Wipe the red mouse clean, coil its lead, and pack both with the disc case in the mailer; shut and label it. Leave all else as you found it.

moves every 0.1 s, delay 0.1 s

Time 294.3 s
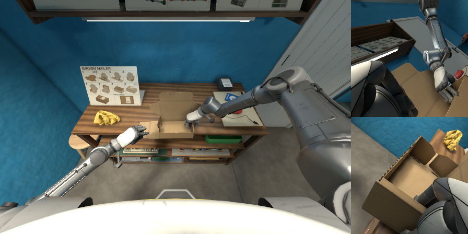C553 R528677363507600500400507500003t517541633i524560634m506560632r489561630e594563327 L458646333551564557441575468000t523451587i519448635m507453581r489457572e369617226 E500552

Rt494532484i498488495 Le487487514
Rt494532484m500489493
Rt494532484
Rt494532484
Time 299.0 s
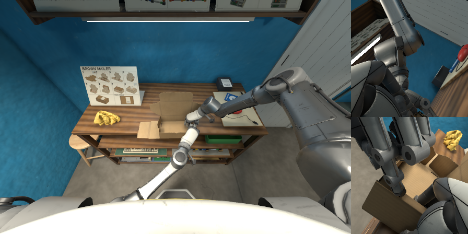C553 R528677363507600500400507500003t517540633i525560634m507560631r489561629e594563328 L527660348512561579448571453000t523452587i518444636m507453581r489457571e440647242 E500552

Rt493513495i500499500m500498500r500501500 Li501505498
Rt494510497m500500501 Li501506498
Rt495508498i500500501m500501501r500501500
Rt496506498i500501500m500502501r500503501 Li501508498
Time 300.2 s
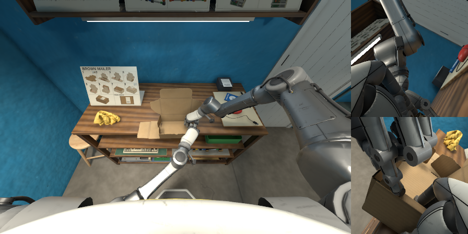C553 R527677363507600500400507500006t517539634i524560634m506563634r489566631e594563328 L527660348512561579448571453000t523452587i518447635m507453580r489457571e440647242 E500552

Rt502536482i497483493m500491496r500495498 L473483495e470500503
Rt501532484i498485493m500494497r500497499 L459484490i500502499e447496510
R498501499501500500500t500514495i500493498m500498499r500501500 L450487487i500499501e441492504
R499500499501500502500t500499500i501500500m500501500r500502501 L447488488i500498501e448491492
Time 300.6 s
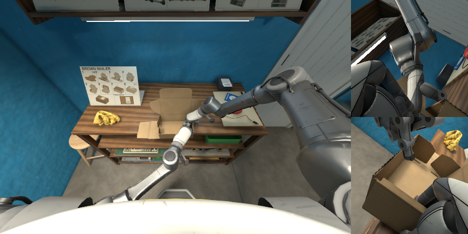C553 R527677363506600500400506500003t517541633i525560634m507561633r489562630e594563327 L514654345512561578447571453000t522453587i519454633m507453580r489457571e428647242 E500552

R500500499500500503500t500498500i500501500r500503501 L463491491e468493490
R501500499500500503500i500501500m500501500 L484496495i499496501e487497495
R501499499500500503500t500499500i500501500m500502500r500502500 Li499497501e499500500
R501499499500500503500t500498500i500502500m500503500r500503500
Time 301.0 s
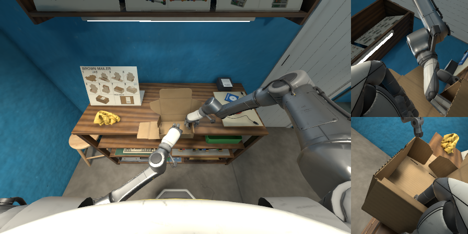C553 R528677363502600500400502500008t517538633i525562635m507563634r489565631e597565326 L502651342512561578447571453000t522453587i519451634m507453580r489457571e413644239 E500552

R500499499t499494500i500507500m500506500r500506500 Li500498501
Rt499492500i499509500m500507501r500506500
Rt499493500i499509500
R500499499t499497500i499507500m500503501
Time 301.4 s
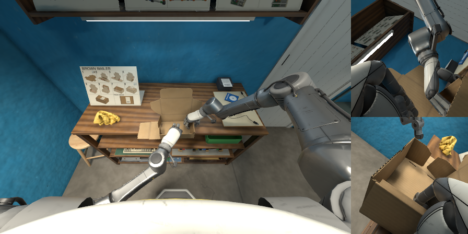C553 R527677363500600500400500500022t515531634i525570635m507570634r489571631e598566325 L502651342512561578447571453000t522452587i519449634m507453581r489457571e413644239 E500552

Rt500499501i500501501m500502501r500501501
Ri501498501
hold
hold
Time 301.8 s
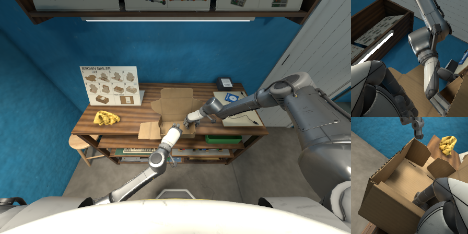C553 R528677363500600500400500500027t515529634i525573636m507573635r489573632e598566325 L502651342512561578447571453000t522452587i519449634m507453581r489457571e413644239 E500552

Rt501504500i500498500r500496500 L518502503
Rt501507499i499495499m500498500r500494500 L536504508
Rt502523493i498487496m500494498 L545504510e539505520
Rt504535485i498480493m499490496r500494498 L543505509e536503520
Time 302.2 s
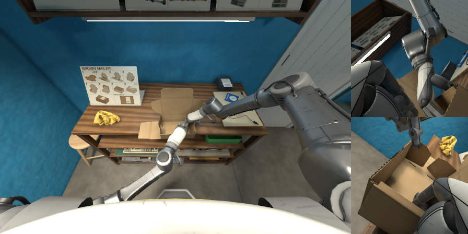C553 R528677363500600500400500500023t515532634i525570635m507572635r489569632e598566325 L512652345512561578448571453000t522452587i519449634m507453581r489457571e421646242 E500552

Rt504534484i498480492m499490496r500492497 L535508508e530501518
Rt502527487i498481493m500492497r500492497 L524511506
R499498499t500521490r500496499 L512507503
Rt500519492i498484495m500494499r500497499
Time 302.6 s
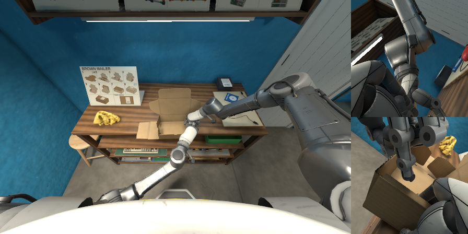C553 R527677363500600500400500500004t518544631i524564634m506565633r489565630e598566324 L525656348511561578448571453000t522452587i519449634m507453581r489457571e433647248 E500552

Rt499515494i499489496m500496499
Rt498511496i499492497m500498499r500498500
R499499499t497505498i499496498m500501500r500499500
Rt496501500i500498500
Rt495498501i500499500m500501501
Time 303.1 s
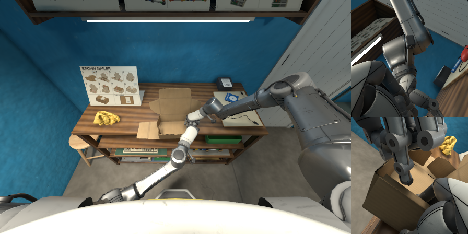C553 R528677363500600500400500500005t517542632i524564634m507565633r489565631e598566324 L526657348512561578447571453000t522452587i519449634m507453581r489457571e434647249 E500552

Rt496500500i500496499m500499500
Rt497502500i500496499m500500501r499500500
R498498498t497502500i500499500r500501500 L498499500
Rt497501500m500501501
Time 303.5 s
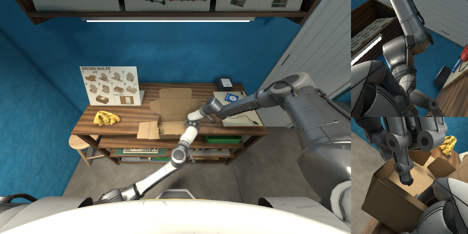C553 R527677363500600500400500500009t517539633i525563635m507565634r489565631e598566324 L526657348512561578447571453000t522452587i519449634m507453581r489457571e434647249 E500552

Rt498501499 L498499499
Rt498501500i500499500
Rt499500500
Rt499500500i500499500 L500501499
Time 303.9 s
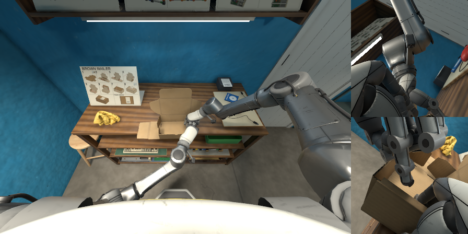C553 R527676363500600500400500500011t516538634i525565635m507566635r489566631e598566325 L525657348512561578447571453000t522452587i519449634m507453581r489457571e433647249 E500552

Rt499500500r500501500 L501505499
Rt499500500 L501508499
Rt499500500i500499500 L500508499
L499505499
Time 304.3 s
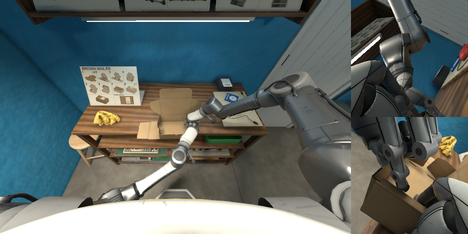C553 R527676363500600500400500500012t516536634i525565635m507566635r489566631e598566325 L526659348512561578448571453000t522452587i519448635m507453581r489457571e433647249 E500552

L499503499i500501500
hold
hold
Rt499505499i499498499m500499500 Li500503499
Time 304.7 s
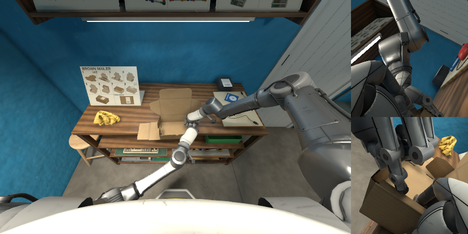C553 R527676363500600500400500500013t516536634i525565636m507566635r489567631e598566325 L526660348512561578448571453000t522452587i518447635m507453580r489457571e433647250 E500552

Rt501517495i498491497m500496499r500499500
Rt502530488i498484494m500492497r500497499 Li500503499
Rt504537481i497479491m499490495r500495499
Rt503533482m499490495r500494498 Li500503499
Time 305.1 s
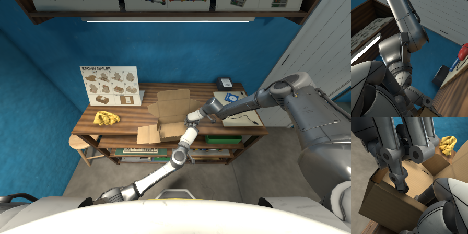C553 R527677363500600500400500500004t517542633i525561634m507564634r489566631e598566325 L526660348512561578448571453000t522452587i518447635m507453580r489457571e433646250 E500552

Rt502533482i497481491m499489495
Rt502533483 Li500504499
R499498499500500500500t502533483m500490496
Rt502533483
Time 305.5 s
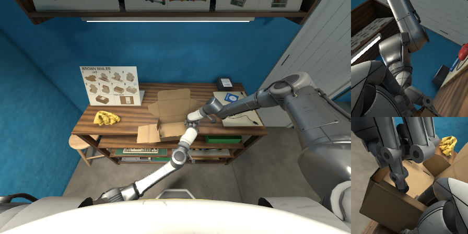C553 R527677363500600500400500499003t517542633i524561634m506563634r489565631e598566325 L526660348512561578448571453000t522452587i518447635m507453581r489457571e433647250 E500552

Rt501533483i498481492
Rt501533483
Rt501533483i497482492 Li501505498
Rt501533482
R499499499t501533482
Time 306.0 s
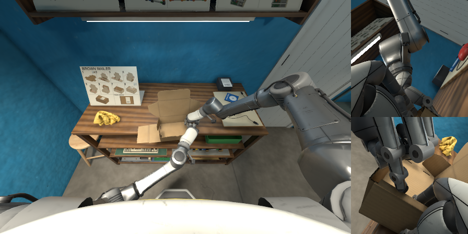C553 R527677363500600500400500499003t517542633i527560635m507563634r489565631e598566325 L526660348512561578448571453000t522452587i518447635m507453581r489457571e433647250 E500552

Rt500533483 Li501506498
Rt500533483r500495498 L499501500
Rt500533483 L499499500
Rt500533483 L499496501i501505498
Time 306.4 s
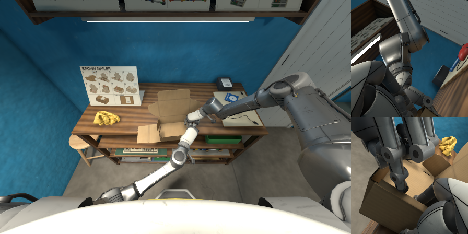C553 R527677363500600500400500499003t517542633i526560635m507563634r489565631e598566325 L526660348512561578448571453000t522452587i518448635m507453580r489457571e433646250 E500552

R499499499500502500500t500533483 L499495501
R499499499500504500500t500533483 L499494500
R500499499501505500500t499533483
R500498499501505500500t499533483 L499498500i499498501
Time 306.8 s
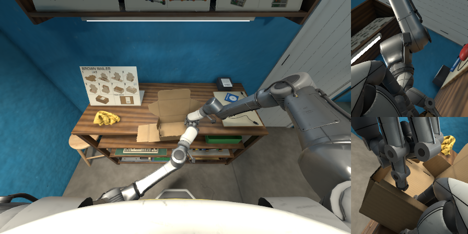C553 R527677363500600499400500502003t517542633i526560635m507563634r489565630e598566324 L526658349512561578447571453000t522452587i519453633m507453581r489457571e434647250 E500552

R499498499500504500500t499533483 Li499497501
R499499499500504500500t499533483 L500500500i499497501
Rt499533483m499490495 L500503500i500498501
Rt498533483 L499505499i500498501
